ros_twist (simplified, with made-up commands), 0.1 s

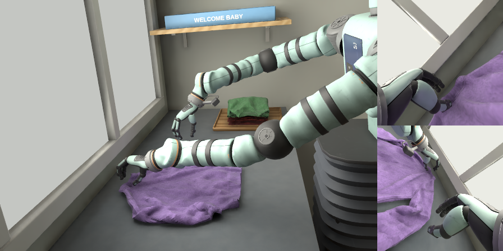R 609 -150 865, 1 0 -100, 86 50 1, 31, tips 13 18 105, 18 61 105, 3 62 105. L 743 90 815, 49 -8 -87, -85 15 -50, 29, tips 13 -19 104, 18 -61 105, 3 -60 105. Base. Camera 339 958 1290, 21 -92 -32, -98 -20 -9

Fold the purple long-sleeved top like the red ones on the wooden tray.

right_twist: {linear: {x: 0.000, y: 0.000, z: 0.000}, angular: {x: 0.00, y: 0.00, z: 0.00}}
right_gripper: {position: 0.032}
right_thumb: {thumb_x: 0.000, thumb_y: 0.000, thumb_z: 0.000}
right_index: {index_x: 0.000, index_y: 0.000, index_z: 0.000}
right_middle: {middle_x: 0.000, middle_y: 0.000, middle_z: 0.000}
left_twist: {linear: {x: 0.031, y: 0.013, z: 0.062}, angular: {x: 0.00, y: 0.00, z: 0.00}}
left_gripper: {position: 0.032}
left_thumb: {thumb_x: 0.000, thumb_y: 0.000, thumb_z: 0.000}
left_index: {index_x: 0.000, index_y: 0.000, index_z: 0.000}
left_middle: {middle_x: 0.000, middle_y: 0.000, middle_z: 0.000}
cmd_vel: {linear: {x: 0.000, y: 0.000}, angular: {z: 0.00}}
